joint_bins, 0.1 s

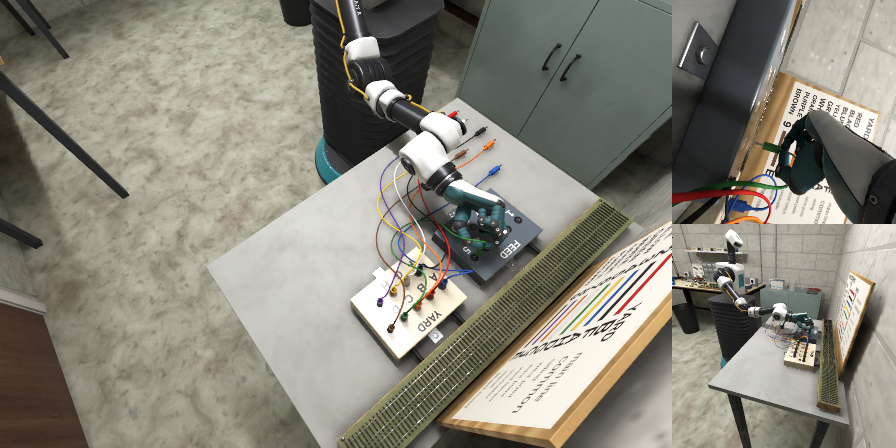R joints 50 19 63 30 -28 -90, 781 -433 89, 76 -59 -28, 64 76 13, 0, tips 17 38 106, 19 53 108, 6 45 62, -11 43 56, -22 42 51. Torso joints 270. Base. Camera 829 -791 694, -40 26 -88, 62 78 -5

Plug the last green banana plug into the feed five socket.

128 128 127 129 129 127 0 128 128 128 128 128 128 128 128 128 128 128 128 128 128 128 128 128 128 128
